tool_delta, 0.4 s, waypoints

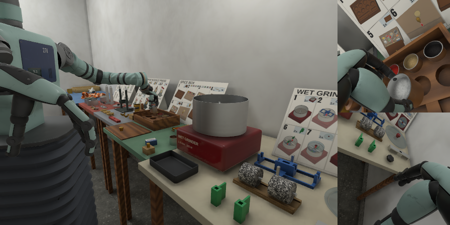R -159 103 228, 0 100 0, 99 0 10, 81, tips 13 -10 103, 18 89 104, 3 90 105. L -99 241 1121, 0 100 -1, -56 -1 -83, 25, tips 13 -13 104, 12 -64 105, 6 -38 53. Base. Camera 364, -1 24 97, 100 2 0

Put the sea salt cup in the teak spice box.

R500500500500500500500 L404434510500500482485t502482496i502518496m500500500 B500500500
